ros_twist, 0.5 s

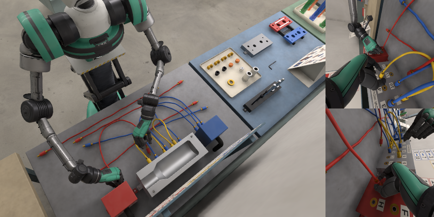R 605 -253 54, 61 0 -79, -1 100 0, 4, tips 18 33 124, 16 59 125, 7 45 62, -10 43 56, -22 41 51. L 539 -55 140, 67 0 -75, -1 100 0, 15, tips 15 -26 124, 15 -68 126, 7 -44 74, -10 -40 66, -22 -39 59. Base. Camera 752 -237 1068, -31 35 -89, 60 79 10

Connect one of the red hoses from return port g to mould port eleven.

right_twist: {linear: {x: -0.016, y: 0.005, z: -0.003}, angular: {x: 0.00, y: 0.00, z: 0.00}}
right_gripper: {position: 0.000}
right_thumb: {thumb_x: 0.000, thumb_y: 0.000, thumb_z: 0.000}
right_index: {index_x: 0.000, index_y: 0.000, index_z: 0.000}
right_middle: {middle_x: 0.000, middle_y: 0.000, middle_z: 0.000}
right_ring: {ring_x: 0.000, ring_y: 0.000, ring_z: 0.000}
right_little: {little_x: 0.000, little_y: 0.000, little_z: 0.000}
left_twist: {linear: {x: 0.000, y: -0.001, z: 0.000}, angular: {x: 0.00, y: 0.00, z: 0.00}}
left_gripper: {position: 0.015}
left_thumb: {thumb_x: 0.000, thumb_y: 0.000, thumb_z: 0.000}
left_index: {index_x: 0.000, index_y: 0.000, index_z: 0.000}
left_middle: {middle_x: 0.000, middle_y: 0.000, middle_z: 0.000}
left_ring: {ring_x: 0.000, ring_y: 0.000, ring_z: 0.000}
left_little: {little_x: 0.000, little_y: 0.000, little_z: 0.000}
cmd_vel: {linear: {x: 0.001, y: 0.000}, angular: {z: 0.001}}
